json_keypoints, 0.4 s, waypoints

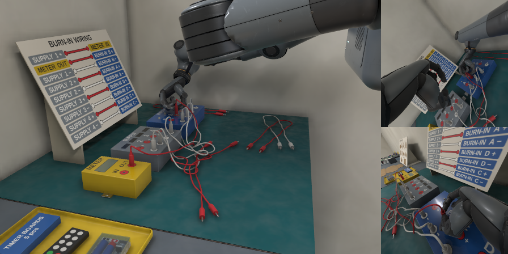R 617 -301 67, -44 54 -71, 85 52 -12, 0, tips 17 34 108, 25 56 109, 6 45 63, -14 43 56. L 495 -177 260, 27 -4 -96, -86 43 -26, 7, tips 17 -30 108, 25 -63 109, 6 -44 75, -13 -40 66. Base. Camera 252 762 424, 26 -90 -35, -96 -28 0
{"right": {"points": [669.5, -366.0, 152.6, 608.3, -305.8, 68.2, 625.2, -295.4, 65.8], "thumb": [16.6, 33.9, 108.1], "index": [24.7, 55.5, 109.4], "middle": [5.6, 45.2, 63.1], "ring": [-13.6, 43.2, 56.2]}, "left": {"points": [463.2, -172.6, 375.7, 483.3, -171.3, 256.6, 506.9, -183.1, 263.6], "thumb": [17.4, -29.9, 107.9], "index": [25.4, -63.1, 109.1], "middle": [5.6, -44.1, 75.0], "ring": [-13.1, -40.3, 66.5]}, "base": [0.0, 0.0, 0.000]}

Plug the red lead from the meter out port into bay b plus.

{"right": {"points": [660.7, -358.7, 167.9, 607.6, -307.7, 72.6, 625.2, -297.2, 70.6], "thumb": [16.4, 32.9, 108.2], "index": [24.7, 56.5, 109.4], "middle": [5.6, 45.2, 63.2], "ring": [-13.6, 43.2, 56.3]}, "left": {"points": [464.0, -172.9, 375.4, 483.9, -171.5, 256.3, 507.7, -183.3, 263.3], "thumb": [17.3, -29.9, 107.9], "index": [25.7, -63.4, 109.0], "middle": [5.6, -43.9, 74.7], "ring": [-13.2, -40.6, 66.4]}, "base": [0.1, 0.0, 0.000]}
